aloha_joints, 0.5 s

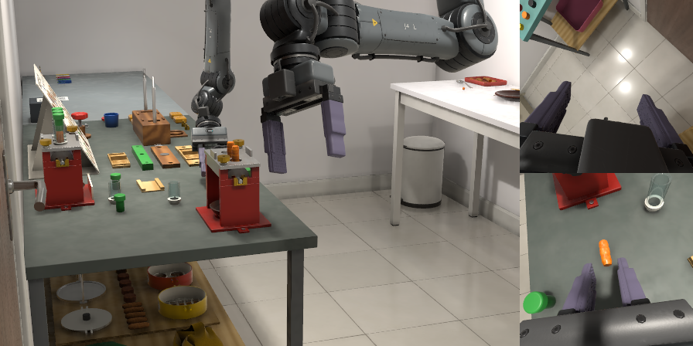R joints 14 57 -111 57 35 35 -132, 173 -412 47, 31 64 -70, 90 -43 0, 32. L joints 12 26 -1 92 3 -92 10, 527 493 329, 18 44 -88, 29 -88 -37, 94. Torso joints 708. Base. Camera 1136 1326 593, -52 -81 -27, -84 54 0
[0.203, 0.453, -0.016, 1.601, 0.060, -1.605, 0.170, 1.00, 0.245, 0.987, -1.942, 0.988, 0.620, 0.615, -2.310, 0.34, 0.708, 0.000, 0.000, 0.000]

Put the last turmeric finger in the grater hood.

[0.202, 0.453, -0.016, 1.601, 0.060, -1.605, 0.170, 1.00, 0.243, 0.877, -1.930, 0.871, 0.585, 0.635, -2.318, 0.34, 0.708, 0.000, 0.000, 0.000]
